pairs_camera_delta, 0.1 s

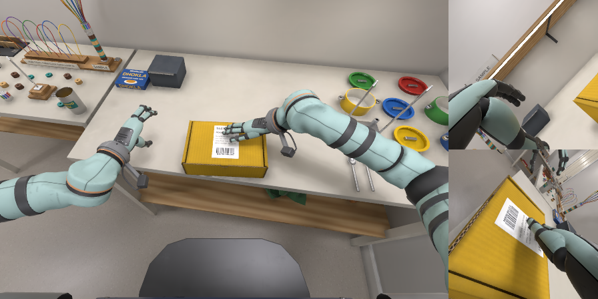R 79 -23 586, 3 44 90, -93 -33 19, 21, tips 47 87 62, 23 120 82, 0 122 92. L -196 -58 521, 16 -17 97, -18 97 19, 69, tips 12 2 104, 17 -80 105, 3 -80 105. Base. Head 0 52. Camera 553, 0 -53 -85

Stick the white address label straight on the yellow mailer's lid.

R: position x=+4 y=+12 z=+16 rotation rx=-1.4 ry=+1.4 rz=-1.4 grip=-11 thumb thumb_x=+0 thumb_y=+0 thumb_z=+0 index index_x=+0 index_y=+0 index_z=+0 middle middle_x=+7 middle_y=-5 middle_z=+5 | L: position x=-3 y=-1 z=+1 rotation rx=-0.3 ry=+0.1 rz=+0.3 grip=-1 thumb thumb_x=+0 thumb_y=-1 thumb_z=+0 index index_x=+0 index_y=+1 index_z=+0 middle middle_x=+0 middle_y=+0 middle_z=+0 | base forward=+0 left=+0 turn_left=+0.0
